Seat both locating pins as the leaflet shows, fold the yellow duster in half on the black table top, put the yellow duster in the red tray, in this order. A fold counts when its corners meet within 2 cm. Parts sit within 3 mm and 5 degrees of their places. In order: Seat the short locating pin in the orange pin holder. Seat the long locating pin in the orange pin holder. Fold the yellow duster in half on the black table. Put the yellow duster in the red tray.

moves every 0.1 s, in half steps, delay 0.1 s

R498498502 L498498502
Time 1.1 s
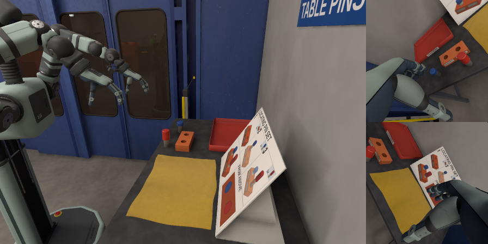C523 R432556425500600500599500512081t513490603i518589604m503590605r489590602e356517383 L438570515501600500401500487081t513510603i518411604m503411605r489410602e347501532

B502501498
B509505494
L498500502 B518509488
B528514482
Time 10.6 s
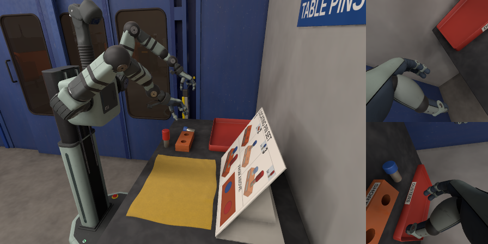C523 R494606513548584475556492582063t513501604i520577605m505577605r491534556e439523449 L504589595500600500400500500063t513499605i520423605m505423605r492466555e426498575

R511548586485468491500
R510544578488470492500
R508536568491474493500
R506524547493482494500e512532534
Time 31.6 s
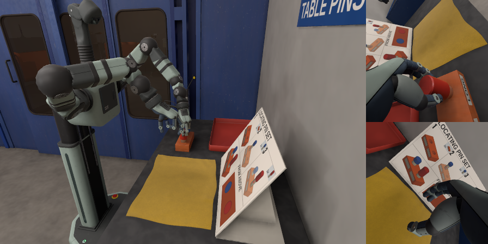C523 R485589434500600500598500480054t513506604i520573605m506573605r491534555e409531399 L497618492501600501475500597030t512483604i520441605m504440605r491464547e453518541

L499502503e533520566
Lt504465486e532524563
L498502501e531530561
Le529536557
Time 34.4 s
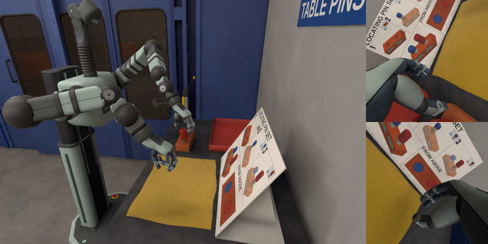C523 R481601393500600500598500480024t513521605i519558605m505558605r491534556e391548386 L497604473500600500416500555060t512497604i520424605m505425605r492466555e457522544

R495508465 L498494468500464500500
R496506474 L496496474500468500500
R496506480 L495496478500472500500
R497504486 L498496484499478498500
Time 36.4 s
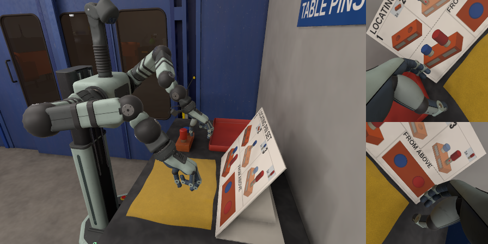C523 R498605377499600500598501479025t513521605i519558605m505558605r491534556e405551381 L515604457500600500402499521060t512497604i520424605m505425605r492466555e469527521

hold
hold
hold
R504502500
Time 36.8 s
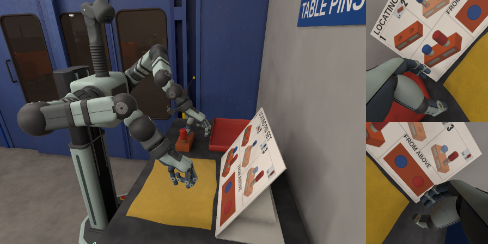C523 R496604378500600500598500479025t513521605i519558605m505558605r491534556e405551381 L513603458500600500402500521060t512497604i520424605m505425605r492466555e469527521

hold
hold
hold
hold
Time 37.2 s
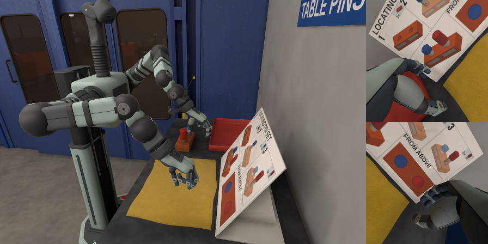C523 R496604378500600500598500479025t513521605i519558605m505558605r491534556e405551381 L513603457500600500402500521060t512497604i520424605m505425605r492466555e469527521

R503504501 L503504503t500495500i500504500m500503500
R505508502 L503510503t500492500i500507500m500506500
R507516501 L507518501t500489500i500510500m500509500
R512524502 L510524503t500489500i500511500m500511500
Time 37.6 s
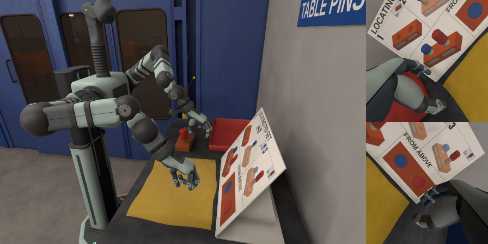C523 R497606378500600500598500479025t513521605i519558605m505558605r491534556e405551381 L514604457500600500402500521051t512492604i520429605m505429605r492466555e469527521

R518536501 L516536502t500489500i500511500m500512500
R524544501 L522546502t501497500i499502500m500502500
R528552499 L524554501t501485497i499507499m500506498r500500498
R530556500 L527558502t500501500i500502500m500502500r500500501
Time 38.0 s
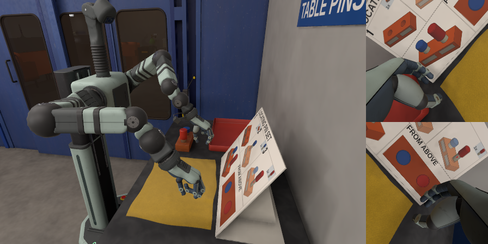C523 R501614377500600500598500479025t513521605i519558605m505558605r491534556e409552381 L518613457500600500402500521031t513482604i520438605m505438605r492466555e472532519

R529554501 L525556503498498501500t500499500i500503500m500504500r500500501
R524548501 L522550502t500494499i500504500m500504500r500500501e518550492
R520538501 L518538501t500502501i500500501m500500501e518548497
R516530502 L514530503t500496500i500502500m500502500e512538497
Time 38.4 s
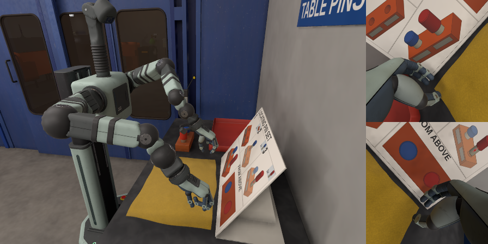C523 R507625377500600500598500479025t513521605i519558605m505558605r491534556e417554383 L523624457499600500402499520023t513478604i520442605m505442605r492466556e475541517

R510518503 L508520503t500504501i500499500m500499500e505524496
R503510501 L503512503m500499500
R501502502
L499500503i500499500
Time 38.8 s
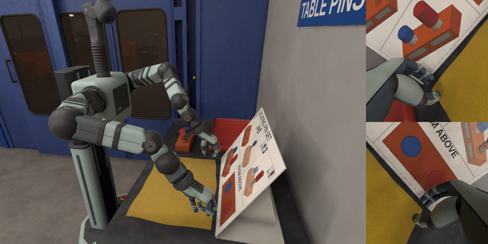C523 R510630377500600500598500479025t513521605i519558605m505558605r491534556e420555384 L526629457500600500402500520023t513478604i520443605m505442605r492466555e477547517

R499498503500498500500
hold
hold
R505506502 L505506502
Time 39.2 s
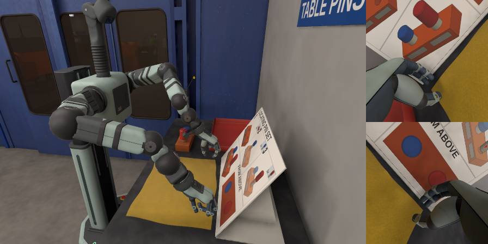C523 R510630377500600500598500480025t513521605i519558605m505558605r491534556e420555384 L526629457500600500402500520024t513479604i520442605m505442605r492466555e477547517

R514516503 L513516499
R516528502 L516528498e504540490
R513536501 L514536497e506548493
R507532501 L507532501e504538494
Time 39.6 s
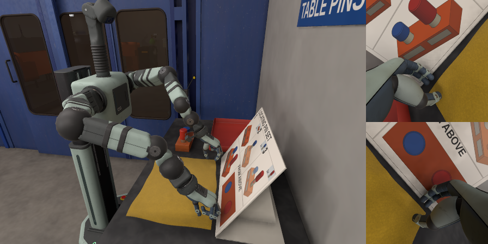C523 R513635377500600500598500480025t513521605i519558605m505558605r491534556e424556385 L529634457499600500402499520024t513479604i520442605m505442605r492466555e478551516

R501520502 L499522503e500522494
R496508502 Le500514496
R498504501
Rm500502500 L499506503
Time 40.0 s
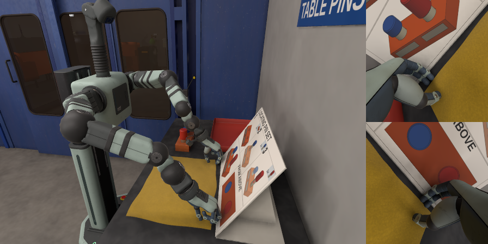C523 R513638377500600500598500480023t513522604i519558605m505556605r491534556e426559385 L529637457500600500402500520023t513478604i520442605m505442605r492466555e478556515

Lt500502501
Rt500501500i500499500m500500501 Lt500500501i500501500m500501500
R497502503t500505500i500496500m500497501 L496502502t500497500i500504500m500505500
R496500506 L494500500t500496500
R493500505t500505500i500496500m500495500 L494500500t500496500i500504500m500505500
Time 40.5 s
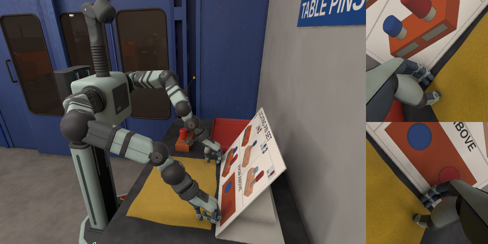C523 R513638377500600500598500480022t512521605i519557605m505556605r491534556e426559385 L529637457500600500402500520021t513477604i520443605m505443605r492466555e479556515

Rt500505500i500496500m500494500 L494500502i500504500m500505500
R491500504t500505500i500496500 L493500503t501496500i500504500m500505500
R491500504t500505500i500496500m500494499 Lt501495500i500505500m500505500
R491500504t500505500i500496500m500493499 L493500503t501495500i500505500m500505500
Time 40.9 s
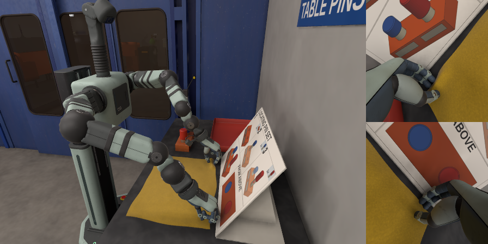C523 R513638377500600500598500480012t513528605i519552605m505552606r491534556e425558385 L529637456500600500402500520013t512474604i520448605m505450605r492466555e478555515

R493500503t500505500i500496500 Lt501495500i500505500m500505500
R493500503t500505500i500495500m500495500 L493502505t501495500i500505500m500505500
Rt500505500i500495500m500494500 L493502505t501494500i500506500m500505500
R493500503t500505500i500495500 L493502503t501493499i500506499m500506499
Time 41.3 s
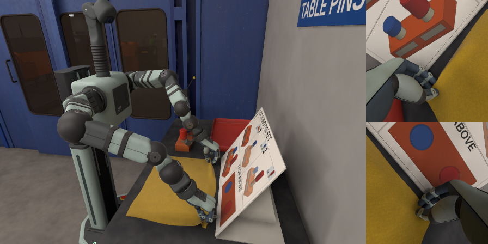C523 R512638378500600500598500480001t513533605i520547605m505547606r491534556e424558385 L528637457500600500402500520004t512471605i520453606m505454606r492466555e479555516

Rt500506500i500495500m500493500 L493502503t501492499i500508498m500507499
R493502503i500494499m500499499 L491504504t500493498i499505498m500504498
Rt500505499m500498499 Lt501489497i498505499m499505497r500500499
Rt500509497i499495498m499493497r500500499 Lt501485495i497507498m499508496r500500497
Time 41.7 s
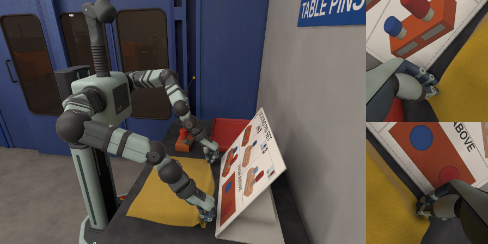C523 R511638378500600500598500480000t513536606i520543606m506544607r491534556e423558384 L527637457500600500402500520000t512469606i521457606m506456607r492466555e479554516

Rt501513496i498494498m499490497r500500497
Rt501514495i498494498m499490496
R496502502t502518493i497492496m498488494 L496502502t502481493i497508497m499510495r500500498
R496498502t502520492i496490496m498488494r500500498 L496498502t503479492i497509496m499511494r500500498
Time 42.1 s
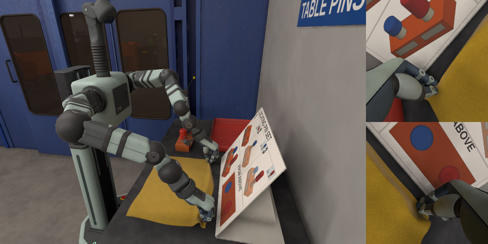C523 R511638378500600500598500480000t513538605i521542605m506543607r491534553e423558384 L527637457500600500402500520000t512468605i520459605m505457607r492466553e479554516

R496490502m497488494r500500498 L496492502r500500498
R497478503r500500498 L495480504r500500498
R493462505t502520492r500500498 L493464505r500500498
R490446508m498490494r500500498 L489448505r500499498
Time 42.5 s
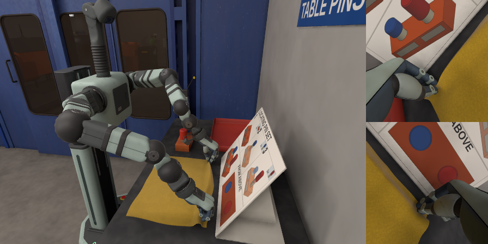C523 R511637377500600500598500480000t513539605i520542606m506540606r491534551e423557384 L527636456500600500402500520000t512467605i520458605m504458606r492466551e479553516

R489446509r500501498 L488446503r500499498
R492458506r500501498 L490458502
R494474502t500501500i501500500m500502499 L494476502r500499499
Rt500498500r500500502 Lr500499499
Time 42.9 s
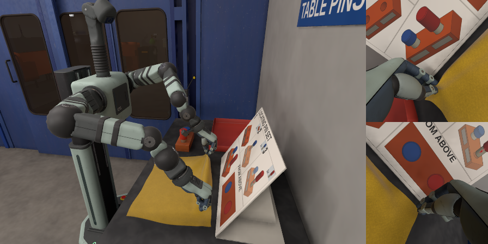C523 R509627378500600500598500480000t513539605i519542606m505540606r491535549e419554384 L525625457500600500402500520000t512467605i520458605m504458606r492465548e478546518

Rr500499504 L499496503
Rr500499505
Rr500499504
Rt500502499i499499499r500500503
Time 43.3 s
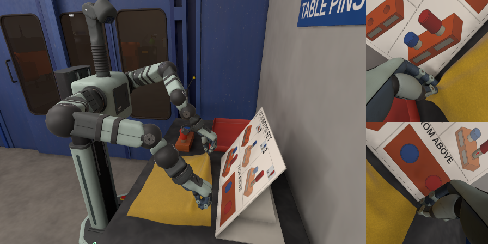C523 R509625378500600500598500480000t513536605i521542606m505543606r491534552e419553384 L525624457499600500402500520000t512467605i520458605m504458606r492464547e477545518

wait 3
Rm500499499
Rm500499500
Ri501501500
hold
Rt500502499
hold
hold
Rt500503499m500499499
